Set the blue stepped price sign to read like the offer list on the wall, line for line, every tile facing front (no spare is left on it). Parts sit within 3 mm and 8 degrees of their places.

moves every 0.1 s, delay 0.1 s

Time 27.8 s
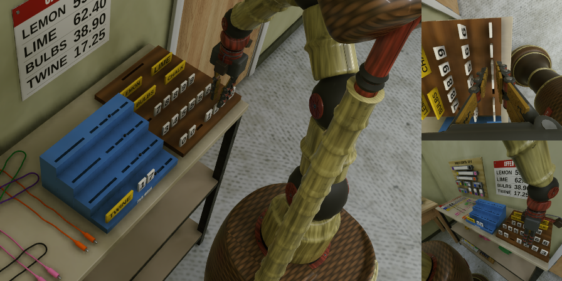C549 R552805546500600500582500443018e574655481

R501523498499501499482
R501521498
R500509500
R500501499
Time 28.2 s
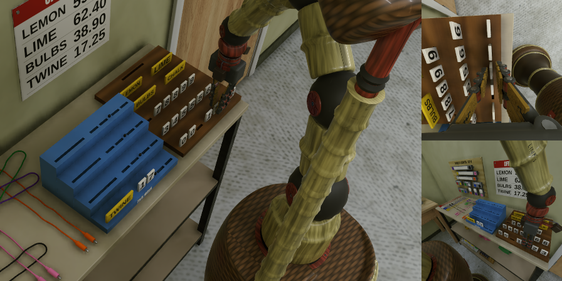C549 R553812546501600499582498442018e572659486

hold
hold
hold
hold
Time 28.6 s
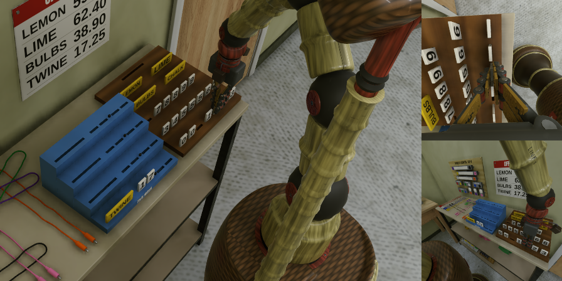C549 R553813546501600499582499442005e572660486

R500497499
R500488499
R500478498
R499469496
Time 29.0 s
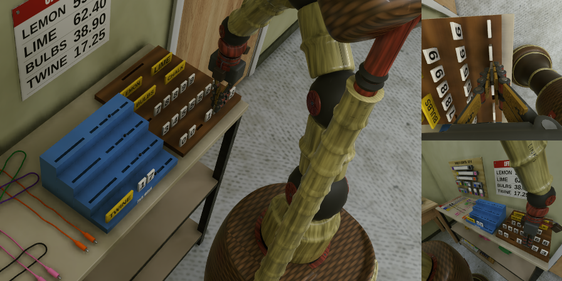C549 R553810546501600499582499442005e572659485

R496466492
R492467485500500500500
R488472479
R483480471
